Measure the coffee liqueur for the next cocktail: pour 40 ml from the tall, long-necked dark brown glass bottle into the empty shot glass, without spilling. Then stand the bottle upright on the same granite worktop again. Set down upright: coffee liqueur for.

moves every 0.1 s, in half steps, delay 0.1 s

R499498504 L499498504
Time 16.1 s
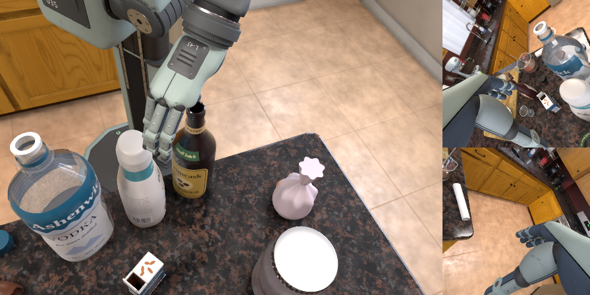C557 R388590339500600499448499414081t513490603i518589604m503590605r489590602e381548425 L496593319500600500551500586080t513510603i518411604m503411605r489410602e474540390

Lt500501500i500498500
Lt500507497i500492496m500495498r500498499
Lt500513493i500486492m500490494r500492496
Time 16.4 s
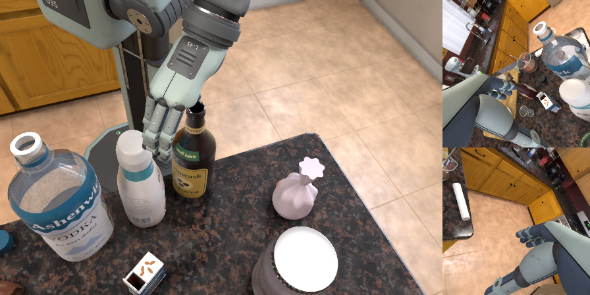C557 R388590340500600499448499414081t513490603i518589604m503590605r489590602e381548425 L496593319500600500551500586080t513511603i518410604m503410605r489410602e474540390

Lt499517489i500481487m500483488r500488493
Lt500514489i500486490m500487491r500483488
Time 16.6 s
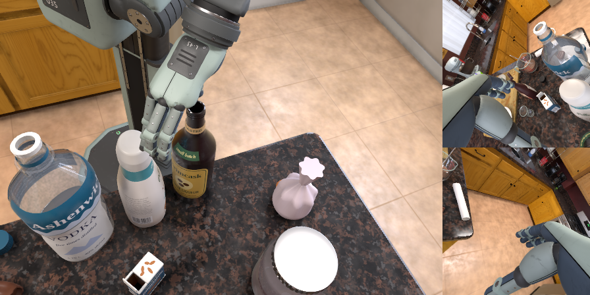C557 R388590340500600499448499414081t513490603i518589604m503590605r489590602e381548425 L496593319500600500551500586080t513520599i518403601m503403601r489405600e474540390

Li500491492m500491493
Li500496495m500494495r500492493
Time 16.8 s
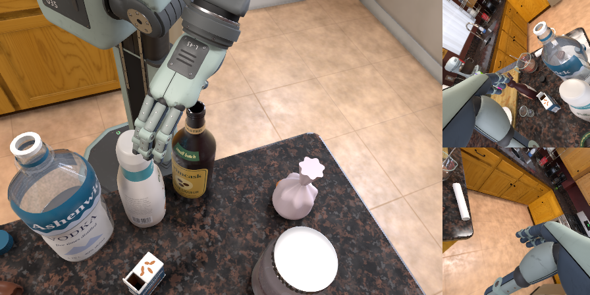C557 R388590340500600499448499414081t513490603i518589604m503590605r489590602e381548425 L496592319500600500551500586080t512529592i518393593m503394595r489394592e474540390

Lt500502498m500496497
Lt500501499i500501500m500500501r500501500
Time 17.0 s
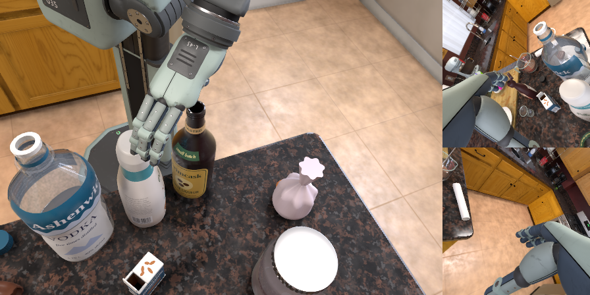C557 R388590340500600499448499414081t513490603i518589604m503590605r489590602e381548425 L496592319500600500551500586080t513530590i518391590m503390592r489390589e474540390

L500500498502500500500t500496503i500504504m500505504r500505504
L499500492504502501500t500496504
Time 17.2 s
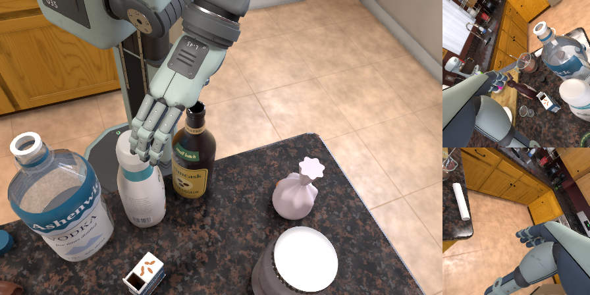C557 R388590340500600499448499414081t513490603i518589604m503590605r489590602e381548425 L496592319500600500551500586080t513531589i518391590m503390592r489391589e474540390

L495504479511506506500i500505504m500506504r500504504
L490508465518508509500t500498502i500504503r500503503
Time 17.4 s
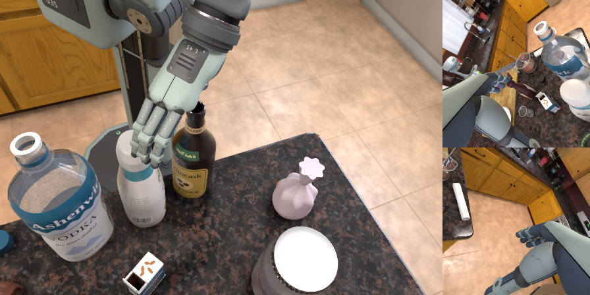C557 R388590340500600499448499414081t513490603i518589604m503590605r489590602e381548425 L496593318499600502552498586080t513528593i518394593m503394595r489394592e475540389

R500500502 L484514452525512514500t500498502i500503502m500502502
L475514445527514518500t500498502e604536439
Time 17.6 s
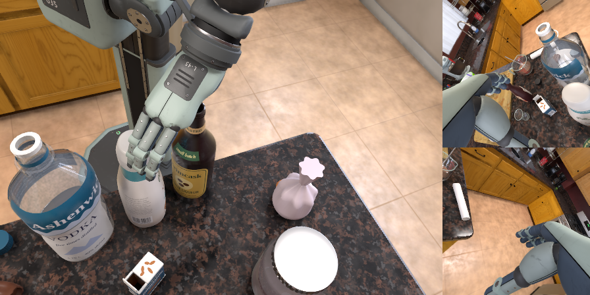C557 R388590340500600499448499414081t513490603i518589604m503590605r489590602e382548425 L495594314496599510555494583080t513526594i518397595m503397597r489396594e481541385

L469512448528514522500t500500499i500502501m500501500e613552437
L463506457526514524500t500495502i500504502m500502501
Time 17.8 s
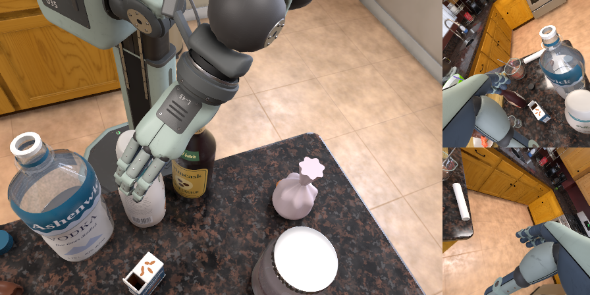C557 R388590339500600499448499414081t513490603i518589604m503590605r489590602e381548425 L493595309491598519559490580080t513525595i518397596m503397597r489396594e491545378

L463502470523512527500t500499500i500501500m501500500
L464498477521510531500t500497502i500501501m500501501
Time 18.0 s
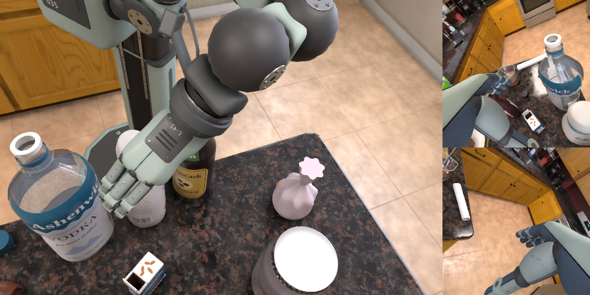C557 R388590339500600499448499414081t513490603i518589604m503590605r489590602e381548425 L488597303482593531565487575080t513523595i518400597m503398598r489397594e503551371

L468496487520510533500t500494504i500503502m500502501
L475494494518510534500t500492505i500505503m500503501
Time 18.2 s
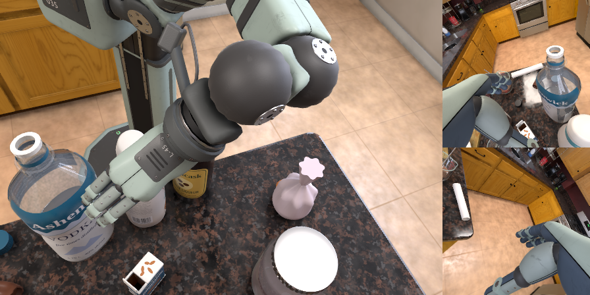C557 R388590339500600499448499414081t513490603i518589604m503590605r489590602e381548425 L484596301473588539569489572080t513522596i518400597m504398598r489397594e512560366

L480490503518510534500t500503498i500497498m500498499
L483490509518508534500
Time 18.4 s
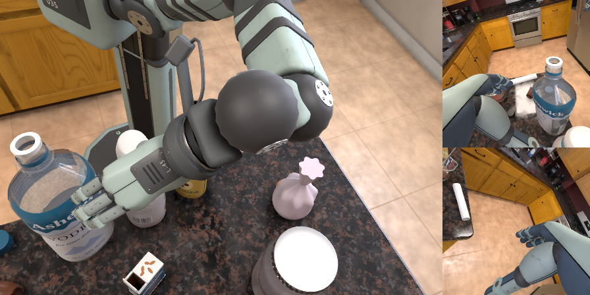C557 R388590339500600499448499414081t513490603i518589604m503590605r489590602e381548425 L481596300465582546572493569080t513517600i517403599m504400598r489397594e518568362

L486488514518510534500
L491488520518510534500
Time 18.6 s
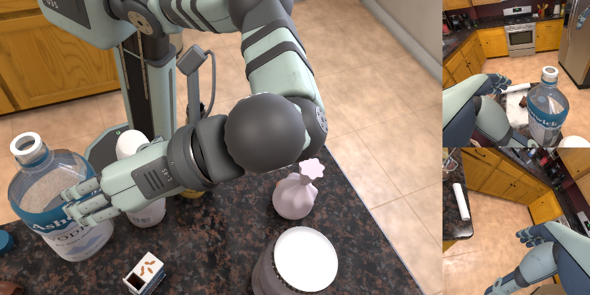C557 R388590339500600499448499414081t513490603i518589604m503590605r489590602e381548425 L480595301457574552575497566080t513522596i518398596m504398597r489397594e522575360

L498488523518510534500e528568485
L504488524516510534500e524570488
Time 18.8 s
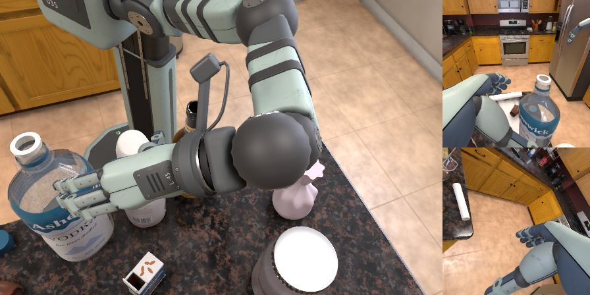C557 R388590339500600499448499414081t513490603i518589604m503590605r489590602e381548425 L479593303451564558578502563080t513524595i518397596m504397597r489397594e526581359

L510488527514512534500e525570494
L513486532514512534500e527566504
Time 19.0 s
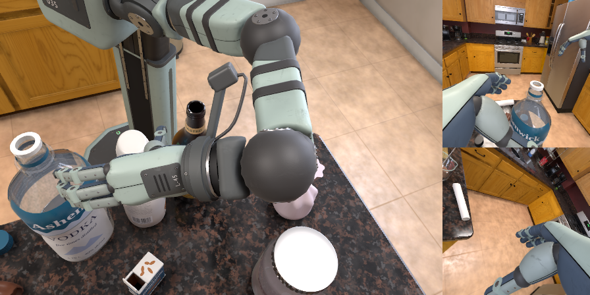C557 R388590340500600499448499414081t513490603i518589604m503590605r489590602e381548425 L479592305447557562579507561080t513524595i518397596m504397597r489397594e529588357

L518484538512510535500e528566510
L525482543512510535500e527568514
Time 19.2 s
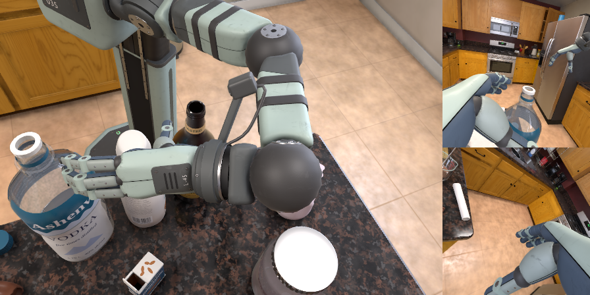C557 R388590339500600499448500414081t513490603i518589604m503590605r489590602e381548425 L481590308442544568580516558080t513524595i518397596m504397597r489397594e532595358

L534482549510510537500e530574520
L543482554510508537500
